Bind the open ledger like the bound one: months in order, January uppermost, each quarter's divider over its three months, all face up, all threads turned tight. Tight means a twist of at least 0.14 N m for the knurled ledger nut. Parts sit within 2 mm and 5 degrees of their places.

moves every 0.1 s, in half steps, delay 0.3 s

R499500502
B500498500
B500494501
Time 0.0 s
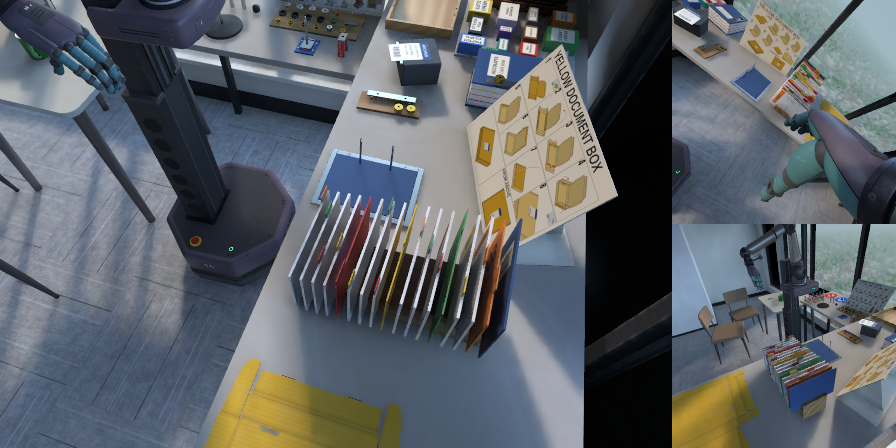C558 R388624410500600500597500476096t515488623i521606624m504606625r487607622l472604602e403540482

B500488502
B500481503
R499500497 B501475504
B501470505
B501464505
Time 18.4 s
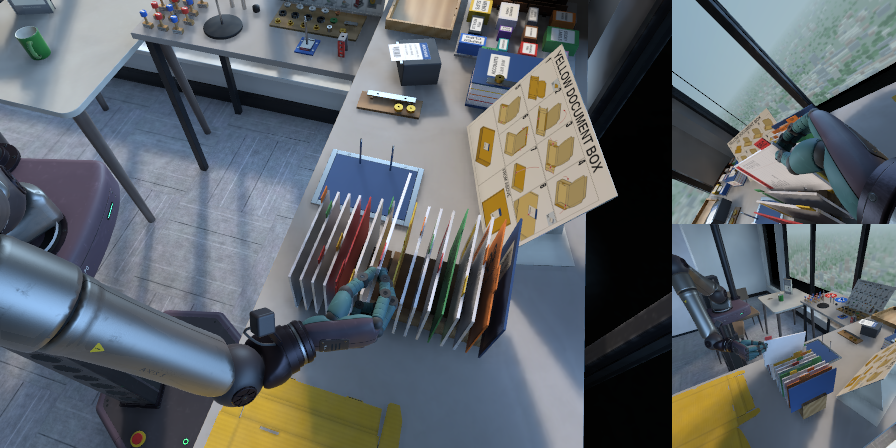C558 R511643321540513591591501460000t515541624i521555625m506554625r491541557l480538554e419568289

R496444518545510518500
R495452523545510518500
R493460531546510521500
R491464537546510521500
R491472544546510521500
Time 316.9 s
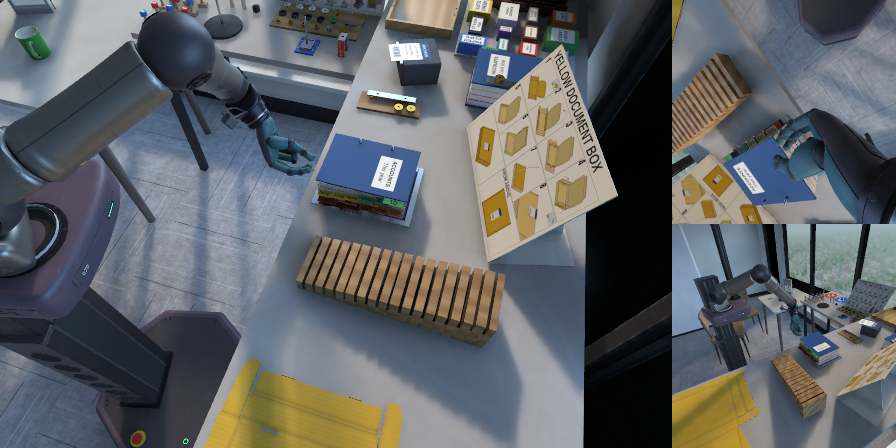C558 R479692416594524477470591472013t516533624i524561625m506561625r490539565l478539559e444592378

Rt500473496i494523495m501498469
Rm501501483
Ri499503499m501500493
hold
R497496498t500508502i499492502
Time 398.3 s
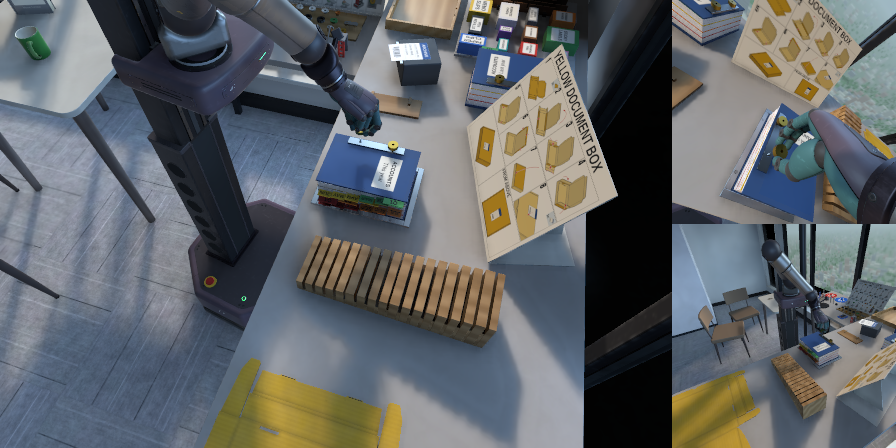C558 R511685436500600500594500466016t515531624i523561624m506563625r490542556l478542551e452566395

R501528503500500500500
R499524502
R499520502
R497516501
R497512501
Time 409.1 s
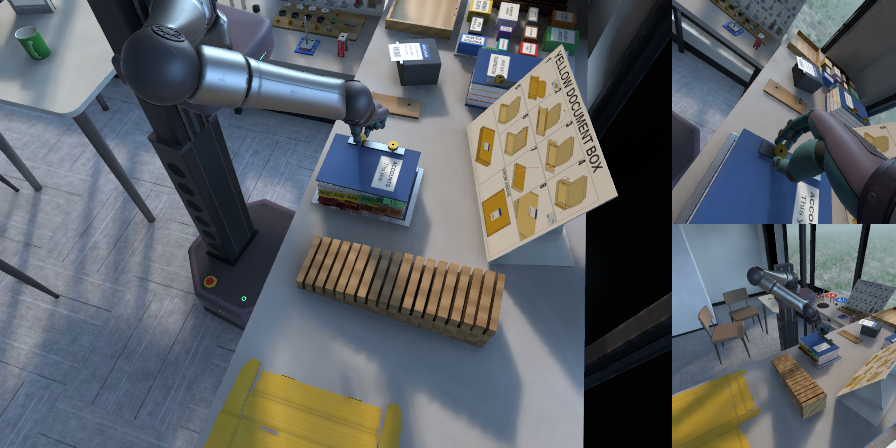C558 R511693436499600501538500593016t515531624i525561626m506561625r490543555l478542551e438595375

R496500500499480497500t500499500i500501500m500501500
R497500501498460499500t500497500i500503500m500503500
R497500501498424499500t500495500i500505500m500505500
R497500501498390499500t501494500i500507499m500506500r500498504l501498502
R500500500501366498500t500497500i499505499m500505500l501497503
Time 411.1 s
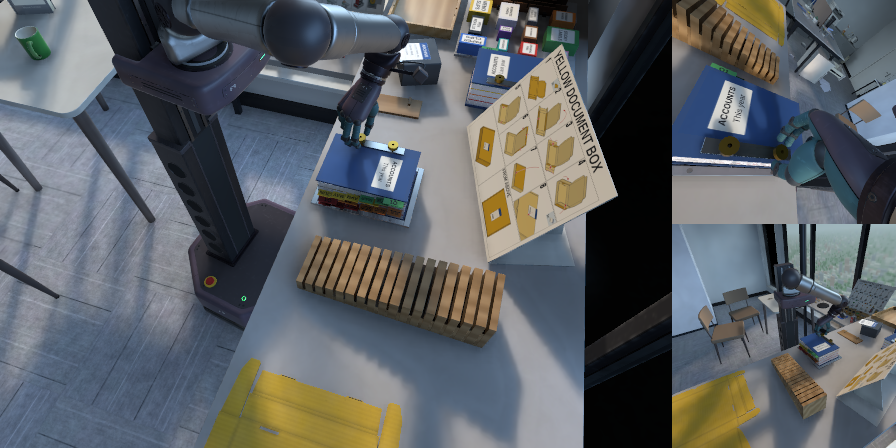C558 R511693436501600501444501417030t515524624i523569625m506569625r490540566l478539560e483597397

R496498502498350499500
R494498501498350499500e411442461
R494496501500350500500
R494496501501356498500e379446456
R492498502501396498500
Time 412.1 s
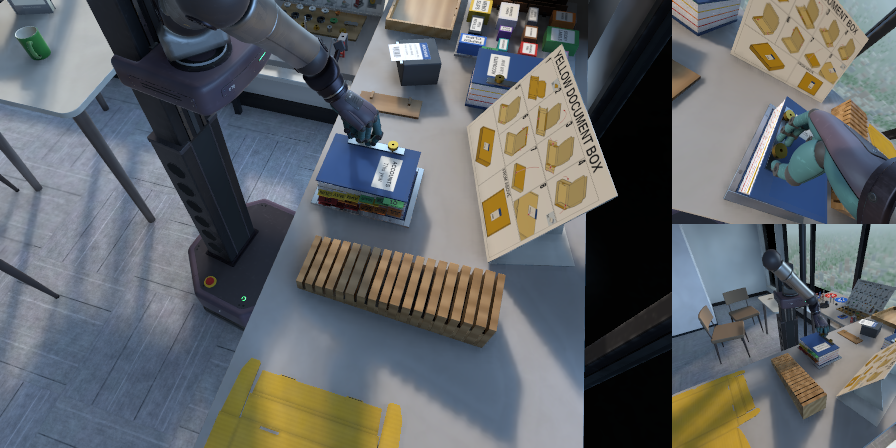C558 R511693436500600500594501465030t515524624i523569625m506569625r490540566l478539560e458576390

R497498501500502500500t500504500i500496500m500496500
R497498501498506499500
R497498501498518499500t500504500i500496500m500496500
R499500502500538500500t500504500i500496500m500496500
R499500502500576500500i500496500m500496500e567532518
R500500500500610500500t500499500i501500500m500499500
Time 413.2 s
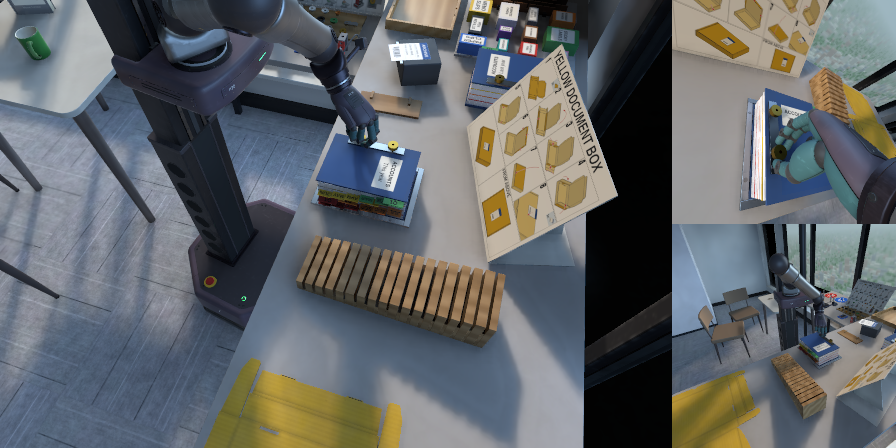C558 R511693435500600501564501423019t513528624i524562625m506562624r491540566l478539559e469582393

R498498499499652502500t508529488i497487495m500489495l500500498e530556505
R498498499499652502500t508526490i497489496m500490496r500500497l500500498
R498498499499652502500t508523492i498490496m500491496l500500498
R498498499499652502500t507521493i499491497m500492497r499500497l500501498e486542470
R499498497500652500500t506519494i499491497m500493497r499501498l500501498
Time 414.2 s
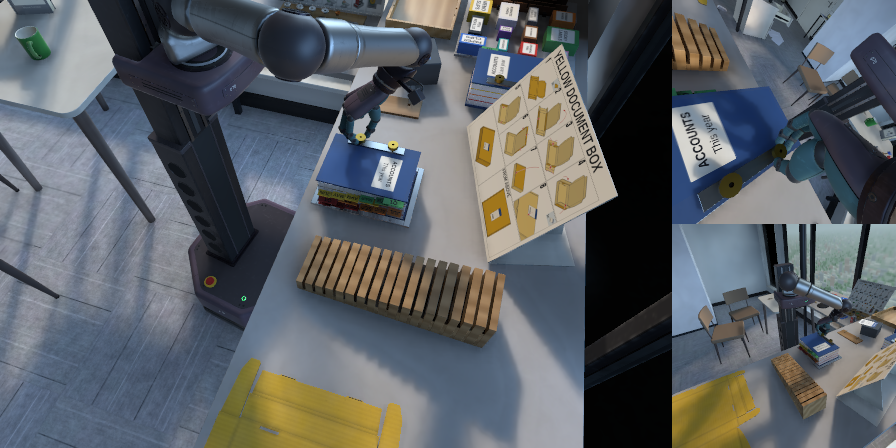C558 R511693436501600500402501482016t513530624i524561625m506561624r490541557l479541552e480601393

R498498496502654501500
R498498496502654501500
R495498497500654500500
R495498497500652500500t505519494m500494497
R495498497501646498500i499491497m500493497e385454481
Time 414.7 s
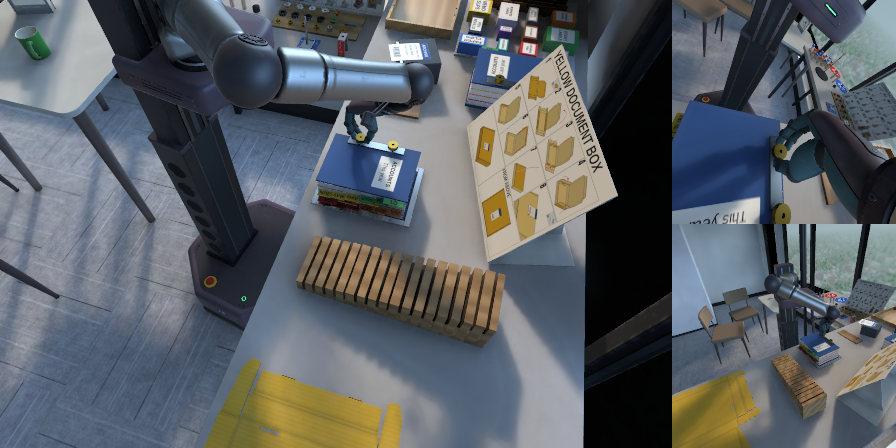C558 R511693436500600500435500576016t513530624i523562625m506561624r490543556l478542551e462603381

R495498497503606499500
R497496498504562498500t505520494
R496498500
hold
Rt506518494
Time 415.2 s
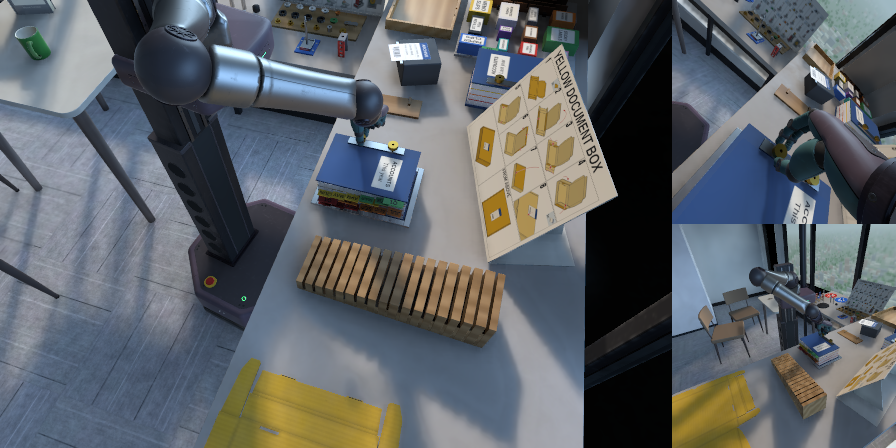C558 R511693436500600499527501596016t513531624i524562625m506561624r490543556l478542551e441595375

hold
Rt504513496i498493498m500494498
Rt501504499i499498499m500498499
R496498500499496502500t500499500i500501500m500501500
R496500500499482502500t500497500i501503500m500503500
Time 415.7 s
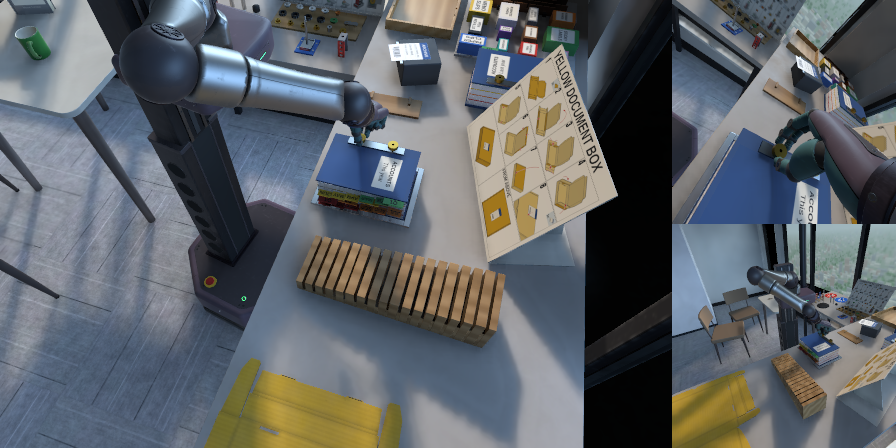C558 R511693436500600501538499593015t513531624i524562625m506561624r490543556l478542551e438594375

R497500501500460500500t500496500i501505500m500505500
R498500499498424499500t502495500i500505500m500506500r500500503l501498502
R500500500498390499500m500505500r500499504l501497503
R500500500500366500500t502498500m500502500r500498507l500498505
R500498500500356500500t501500500
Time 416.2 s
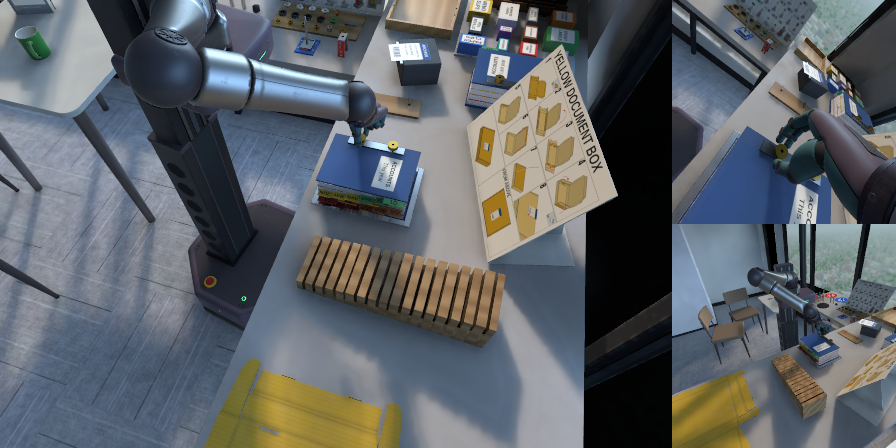C558 R511693436500600500526500597024t512527624i524567625m506566625r490543556l478542551e439596374

R499498502502352501500r500501503l500500502
R499498502500350500500r500500502l501500502e620524553
R499498502499350502500r500500502
R500498500499350502500r500499502l500500502
R500498500499348502500
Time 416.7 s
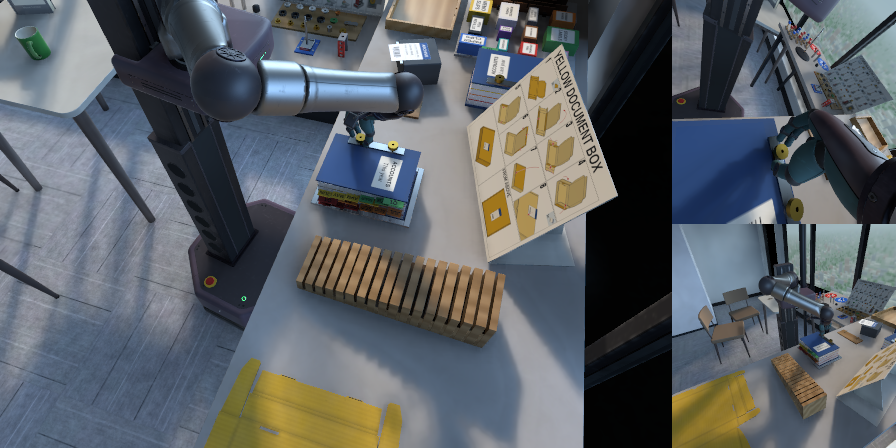C558 R511693436501600500438500579030t515524624i524569625m506569625r490541564l478539557e457605378

R500498500499348502500l500500501
R497498501498348499500e558478555
R498498499498350499500
R498496499498350499500l500500501
R498496499498350499500e514460527
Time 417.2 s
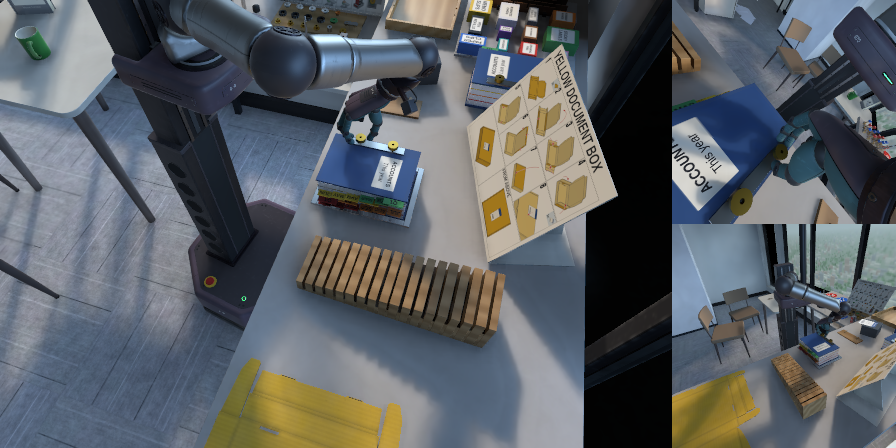C558 R511693436500600501400500496030t515524624i524569625m506569625r490541566l478539559e477605389

R499498502498350499500
R497498501497350501500
R497498501497350501500e469448493
R497498501500350500500
R497498501500350500500
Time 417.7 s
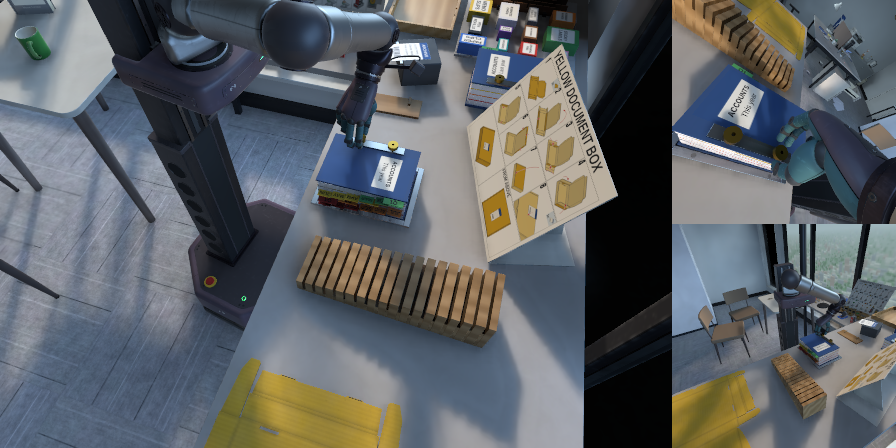C558 R511693436501600501462501407030t515524624i524569625m506569625r490540566l478539560e482598396

R496498502500350500500e408438459
R493496503500350500500
R493496503499358497500
R492496502499396497500e404458469
R493498500500440500500
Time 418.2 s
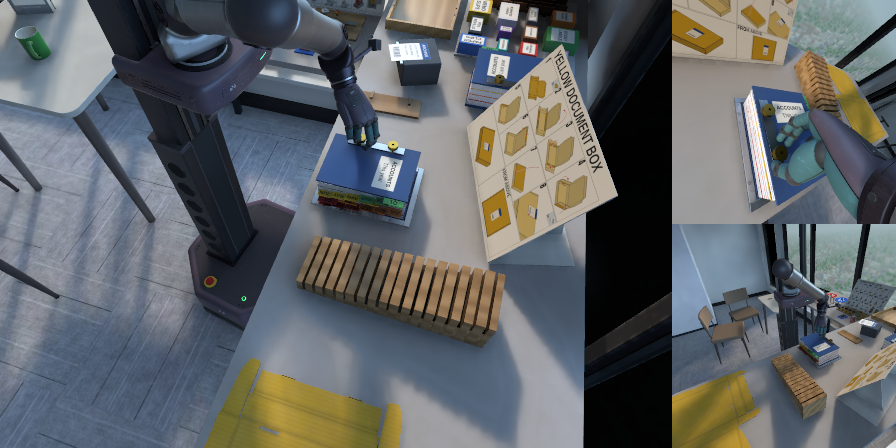C558 R512693436500600501561501421030t515524624i524569625m506569625r490540566l478539560e472586393

R496500500500474500500
hold
hold
hold
R497498501501502498500t500504500i500496500m500496500
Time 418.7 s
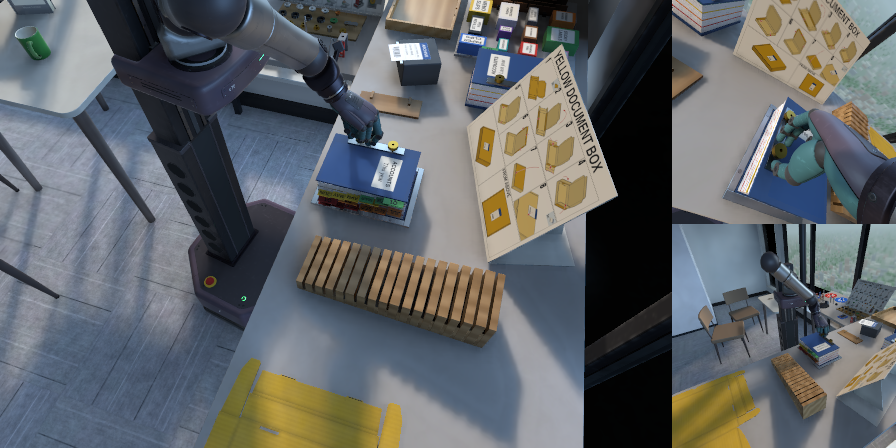C558 R511693436499600500594500466030t515524624i524569625m506569625r490540566l478539560e456578388

R500498500501506498500
R500498500501520498500t500504500i500496500m500496500
R500498500500540500500t500504500i500496500m500496500
R499500502500576500500t500499500i500496500m500496500e569534517
R500500500500610500500t501504499i499499500m500499500
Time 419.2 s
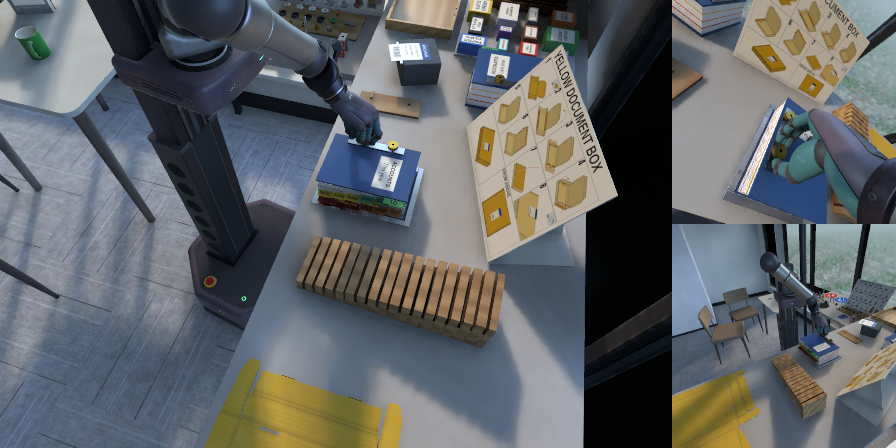C558 R511693436500600500594500465023t515528624i524565625m506566625r490540566l478539560e455579387

R499500502500634500500t503518495i499494498m500495498r500500498l501501498e607564536
R497498501499644502500t504530488i498488495m500489494r500500497
R496498502498648503500t505534486i498486495m499488494l501500497
R497498501498650503500i498486495m499488495r500500497l500500497e569566529
R497496501498652503500t507531487r500500497
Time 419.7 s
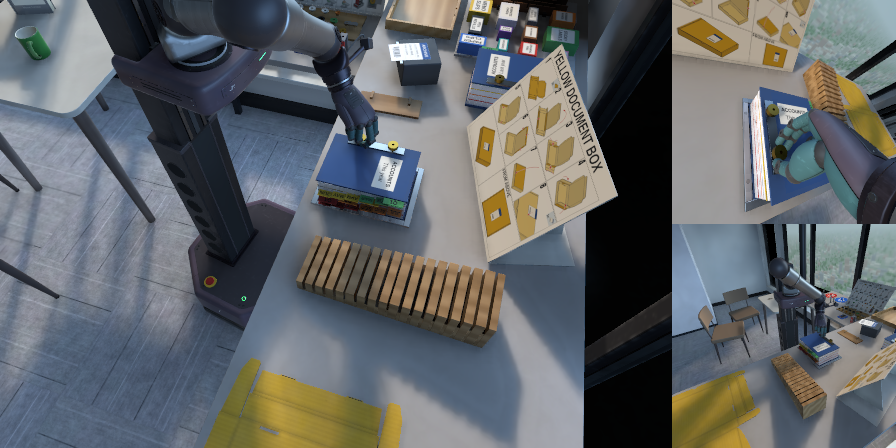C558 R511693436501600502555501417017t513529624i524561625m506561624r490541565l479539559e468585391

R496496500499652502500t508529489i497488496m500489496r500500497l500500498e532540513
R496498500499652502500t508526490i497489496m500490495r500500497l501501498e520522510
R496498500499652502500t507523492i498490496m500492496l501501498
R497498498499652502500t505520494i499491497m501493497r500501497l500501498
R498498499501652503500t504518494m501494498l500500498
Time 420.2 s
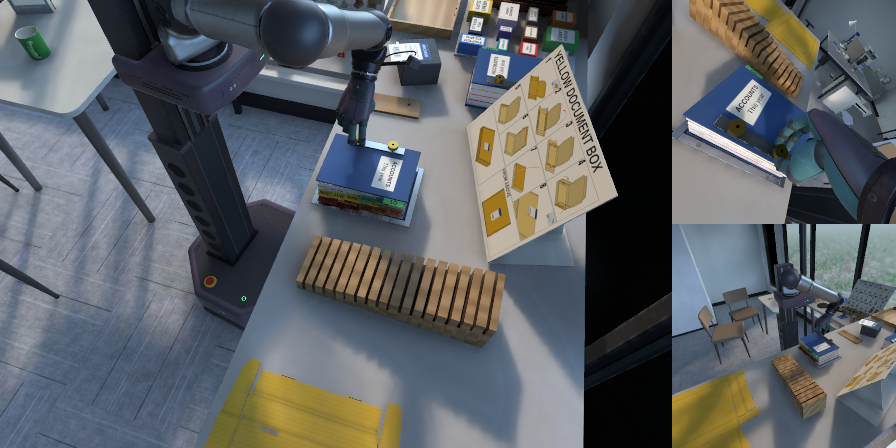C558 R511693436501600501456501410015t513531624i524561625m505560624r490540560l479540555e482597396

R498498499502652501500t504518495i498492498m500495498r499501498l500501498e455528451
R499498497502652501500t504517495r499501499e436534437
R498498496502654501500t504516495l500501499e418536428
R497498498502654501500i498492497r500502499
R497498498502654501500t504515496
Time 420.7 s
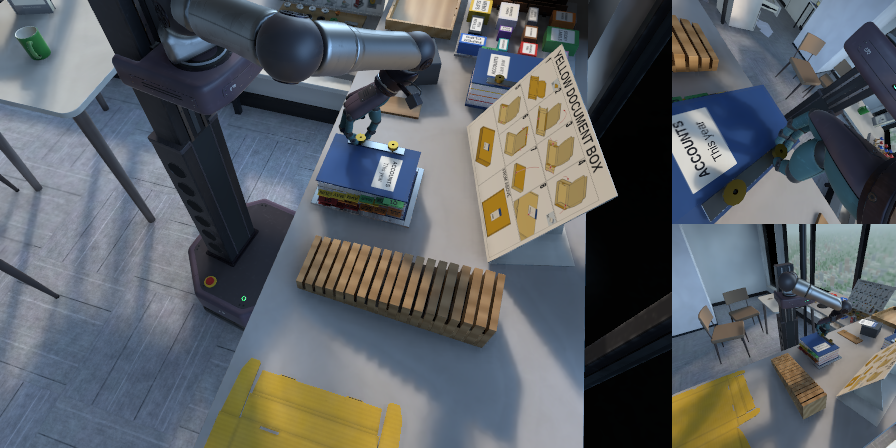C558 R511693436501600500400501492016t514530624i524562625m506561624r490541557l479541551e480601393

R497498498502652501500t504516495
R498498499502652501500t504518494i499491497
R498498499502652501500t504519494m500494497
R498496499502654501500t504520494i498490497m500493497
R497496498503646499500
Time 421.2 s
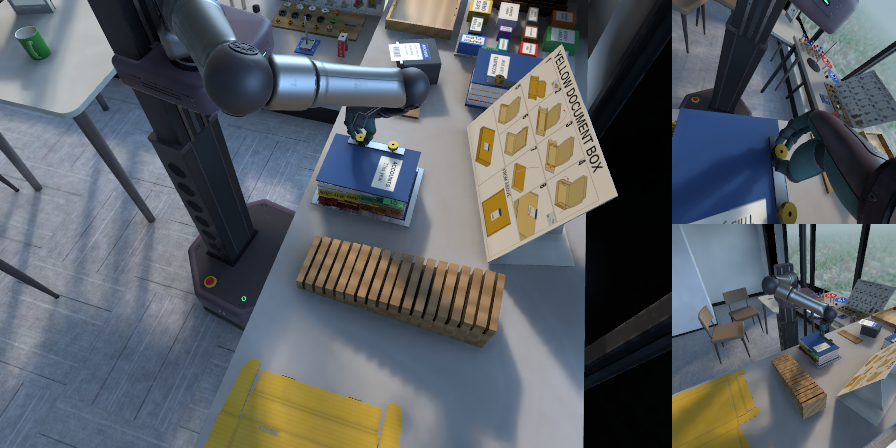C558 R511693436500600500443500582016t514530624i523562625m505561624r490543556l478542551e461605380

R497496498503608499500t505520493
hold
Rt504518494
hold
Rt503516495
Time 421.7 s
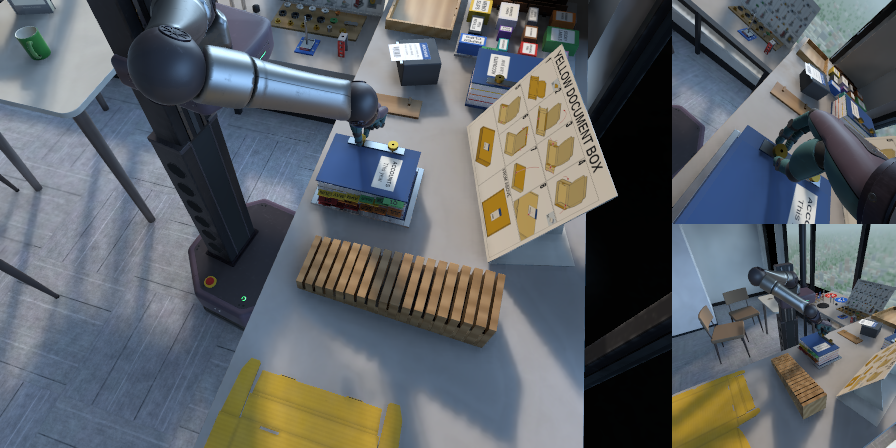C558 R511693436500600500532500595015t514531624i524562625m505561625r490543556l478542551e440595375

Rt503510497i499492497m501496498
Rt502508498i499494498
R497498501t501503499i500498499m500498499
R497498501498496499500t500499500i500501500m499500500
R497500501498482499500t500497500i500503500m499503500
R497500501500462500500t500496500i499505500m500505500
R499500502500424500500t500495500i499505500m501506500r500498504l500498504
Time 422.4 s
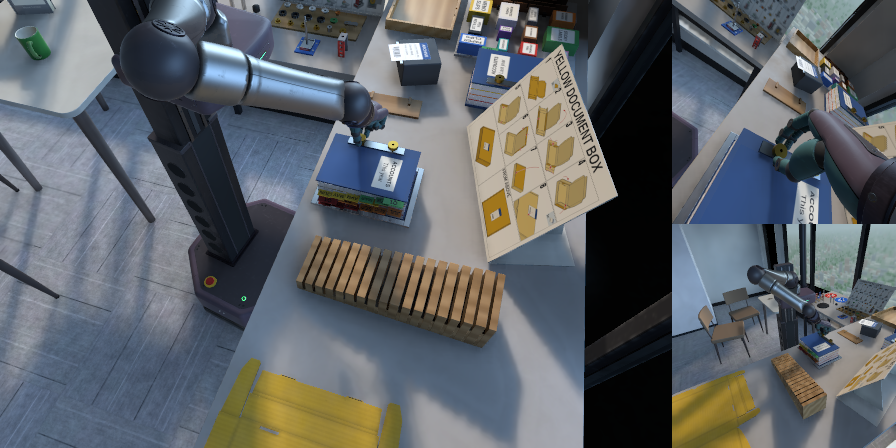C558 R511693436500600501538499592017t514531624i524563625m506562625r490543556l478542551e438593375

R500500500500390500500i500503500m501505500l500499503
R500498500500366500500t501498500m501502500r500498507l501498506
R499498502500356500500r500500504l500500503
R499498502500352500500r500500504l500500503
R499498502500350500500l500500502e620524553
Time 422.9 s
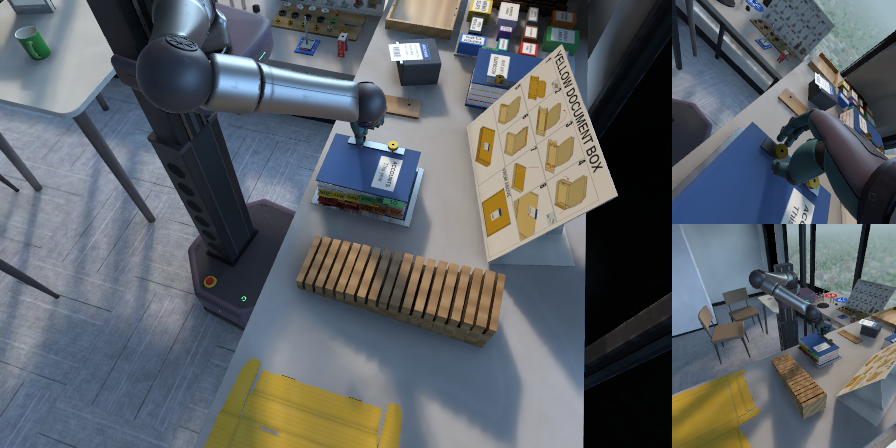C558 R511693436500600500504500600029t514525624i523569625m506569625r490541559l478540554e444599374

R499498502499350502500r500500502
R499498502499350502500
R500498500497350501500r500499501l501500501
R498498499497348501500r500499501
R497498501497348501500l500499501e558478555
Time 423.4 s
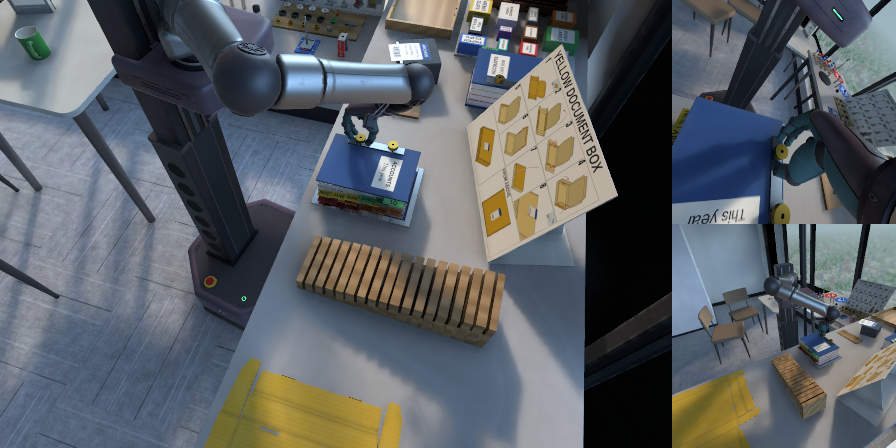C558 R511693436501600501417500556030t515524624i524569625m507569625r490541564l478540558e466606382

R499498502498348499500
R500498500498350499500
R498496499498350499500e512458526
R497496501497350501500
R497498501498350499500e483452504
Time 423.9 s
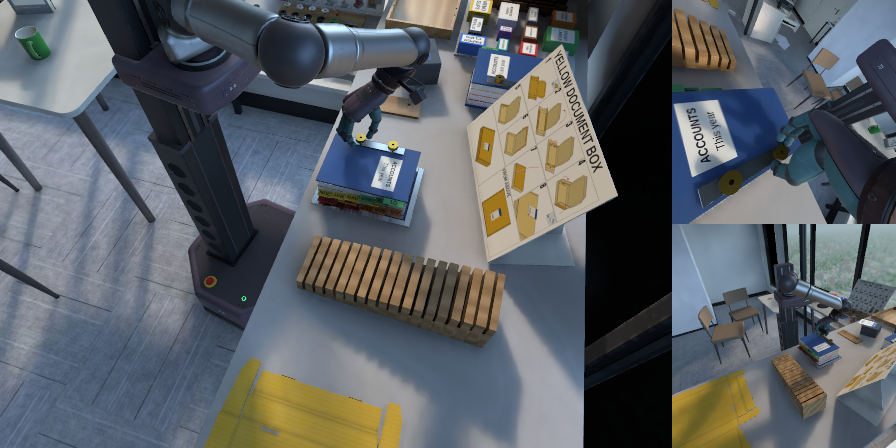C558 R511693436501600501410501456030t515524624i524569625m507569625r490540566l478539560e481602393

R497498501498350499500
R497498501500350500500e449446480
R496496502500350500500
R496498502498350499500e409440460
R494498501498350499500
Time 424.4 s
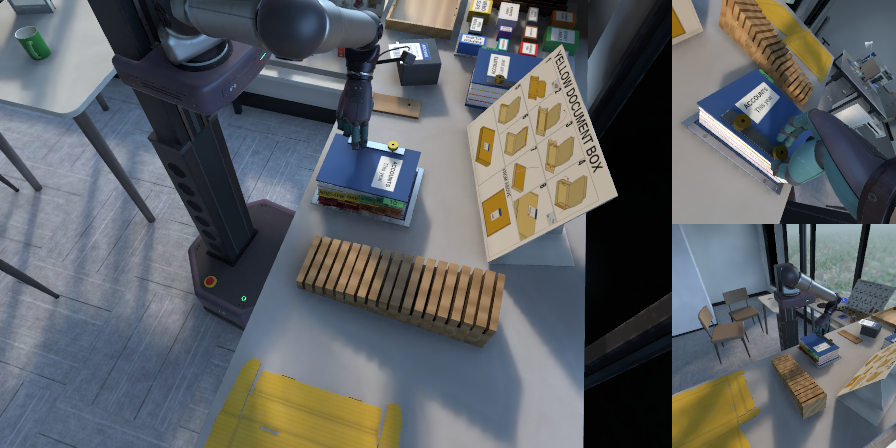C558 R511693435501600501493501400030t515524624i524569625m507569625r490540566l478539560e480593396

R493498503498358499500e381442457
R492496502498396499500
R493498500501440498500
hold
hold
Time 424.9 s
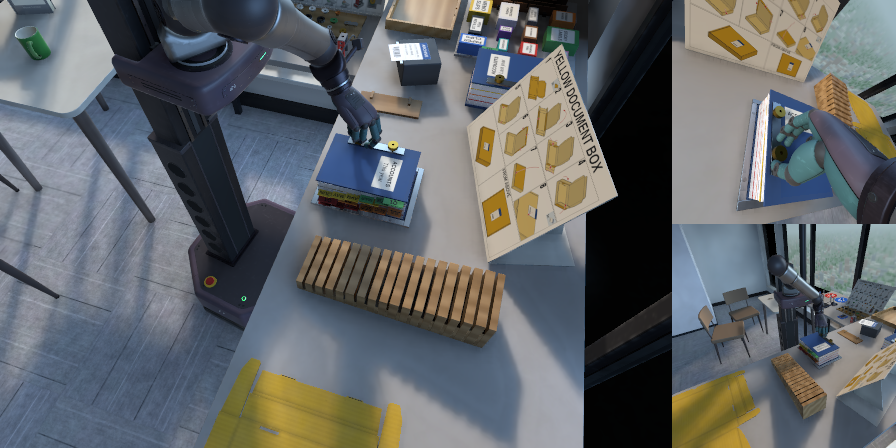C558 R512693436500600500582500443030t515524624i524569625m507569625r490540566l478539560e463581390

hold
hold
R497498501500502500500t500504500i500495500m500496500
R499498502500506500500
R499498502498518499500t500504500i500495500m500496500
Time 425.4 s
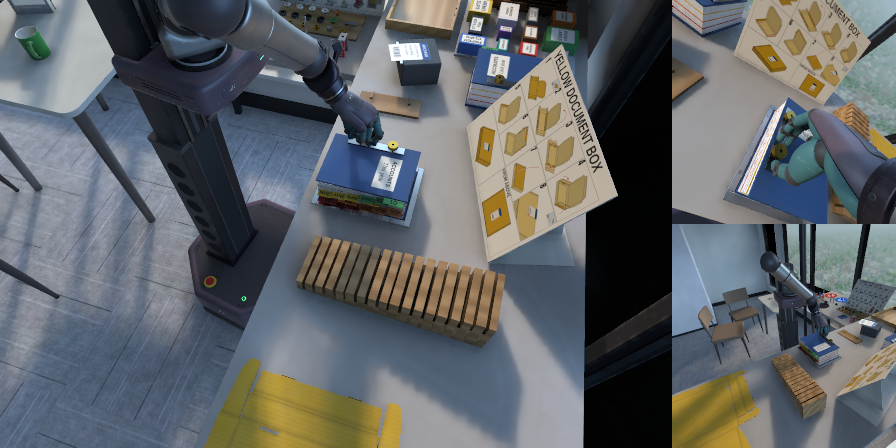C558 R511693436500600500594500466030t515524624i524569625m507569625r490540566l478539560e455578388

R499498502500538500500t500503500i500495500m500496500
R500498500500576500500t500503500m500496500e568532519
R500500500500610500500t501500500i500499499m500501500
R497500501499634502500t502513496i499494498m500496498r500500499l501501499e608562539
R496498502499644502500t504526491i498488496m499490496r500500497l501500497
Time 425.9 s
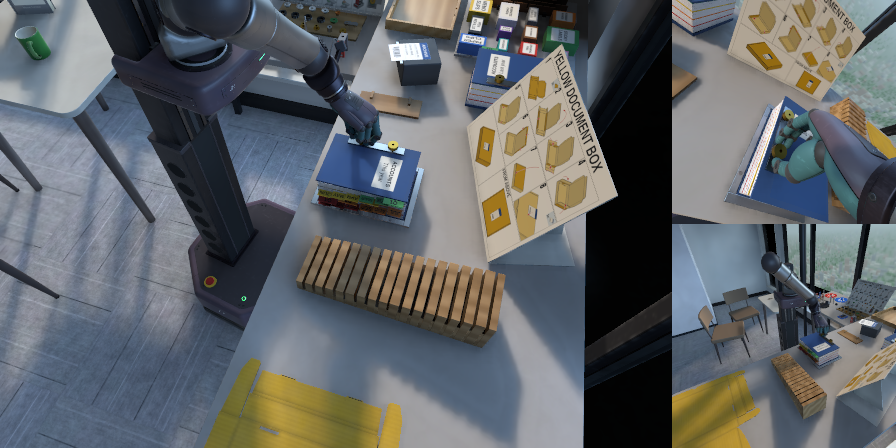C558 R511693436500600500591500458020t515528624i524564626m506564625r490540566l478539560e458579388

R496498502497648501500t505534486i497485494m499486494l501500497e587568535
R497498501497650501500t506532487m499490495r500500497l501500497
R497498501499652502500t507531488i498485495m500489496r500500497l501500497
R497498501499652502500t508529489i498486495m500490496r500500497
R497498501501652503500t508527490i498488495m500491496r500500497l500500498e519530507
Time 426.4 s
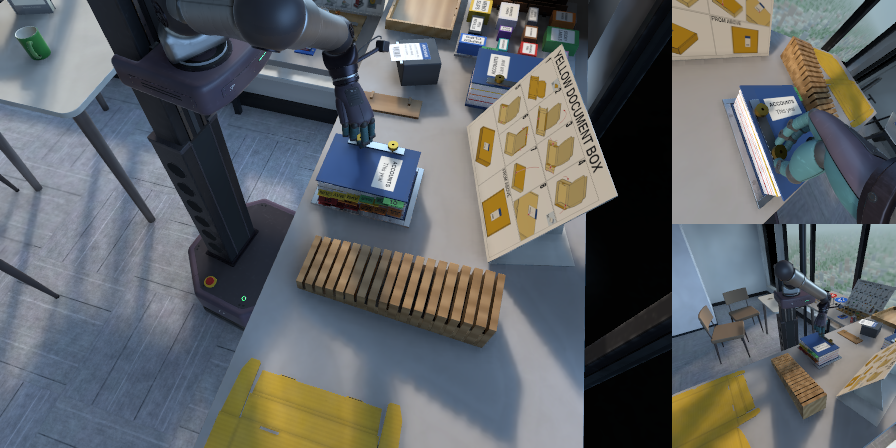C558 R511693436501600501527501404015t512530624i524560625m506560624r490540563l479539557e476590394

R498498499501652503500t508522492i498490496m499492496r500500497l500500498
R500498500501652503500t507519494i498491497m499494497l500501498
R499498497500652500500t506517495i498491497m499495498r499501498
R499498497500652500500t505516495i498491497l500501499
R499498497500652500500i498491497r500501499l500501499e438528440
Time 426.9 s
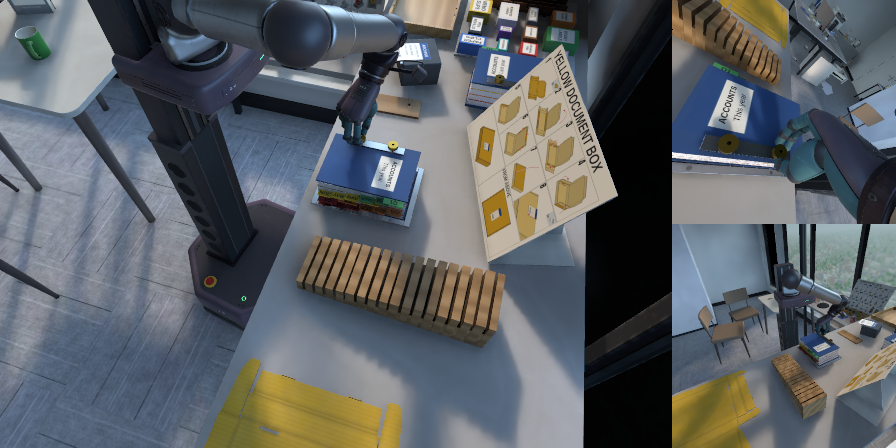C558 R511693436501600500430501428015t512530624i524560625m507560624r491540559l479539553e483598397

R499498497502652501500r500501499l500501499
R499498497502652501500t505518495i498490497r500502499e405520429
R498498496502652501500t505520494i498489496m500494497l500501499
R498498496502652501500m500493497
R498498496501654498500r500501499
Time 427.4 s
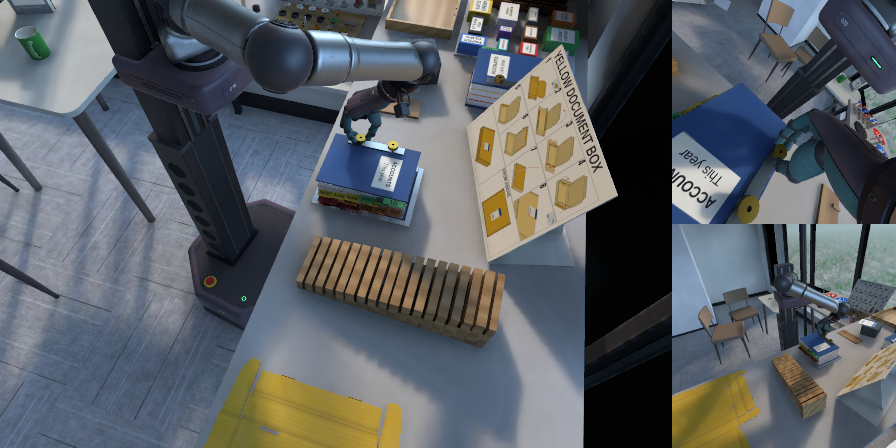C558 R511693436501600500401501513016t513530624i524561625m506560624r490541557l479541552e474603388

R498498496501654498500
R498498496501654498500
R497498498503646499500
R497496498503606499500
R497496498503562499500
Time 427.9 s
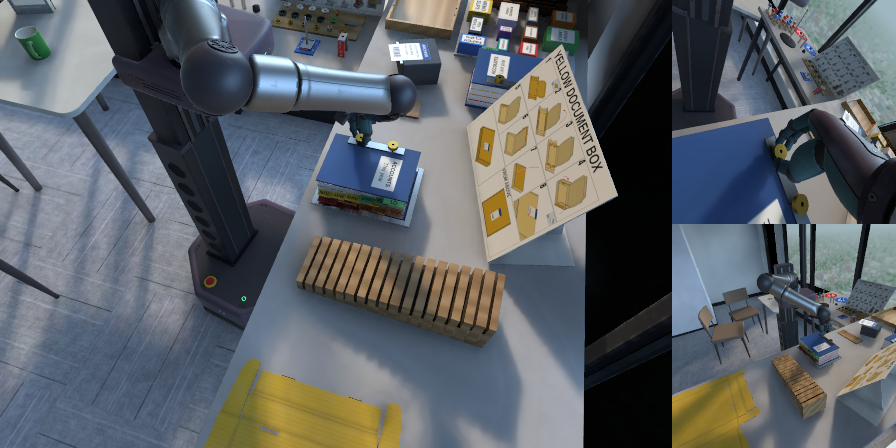C558 R511693436500600499472501596015t513530624i523561625m506560624r490543556l478542551e452601377

Rt506519494m500494497
hold
hold
hold
R496498500t504514496i499491497m500495498
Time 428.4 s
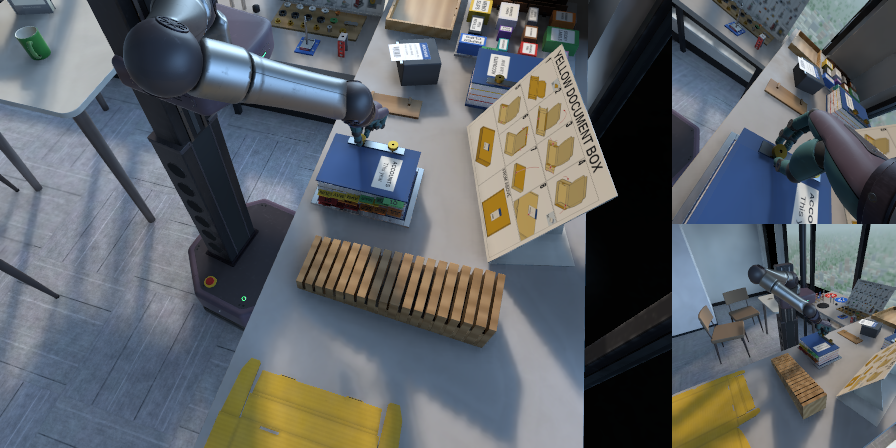C558 R511693436500600500537500593015t513530624i523561625m506561624r490543555l478542550e439592376

R496498500498496499500t501505499i500497499m500498499
R496500500498482499500t500499500i500501500m500501500
R496500500498460499500t500497500i500503500m500503500
R498500499500426500500t500495500i499505500m500505500
R498500499500394500500t502495500i500506500m500506500r500498504l500498504
R501500498500372500500t502497500i500504500m500506501r500499503l500499503
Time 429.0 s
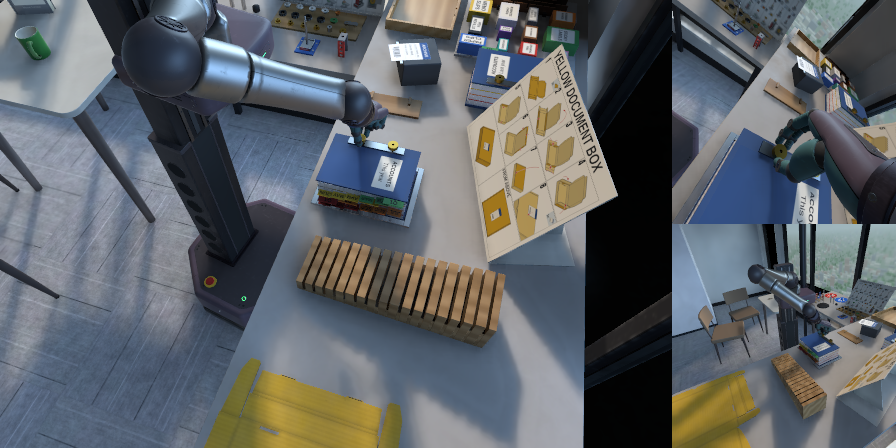C558 R511693436500600500536500593018t513529624i524563625m506562624r490543555l478542550e439592376

R500498500500362500500m500503501r500498506l501498505
R500498500500358500500
R499498502500358500500m500499500l500500502
R499498502500356500500r500500502l500500502e609516556
R500498500500356500500r500500502l501499502
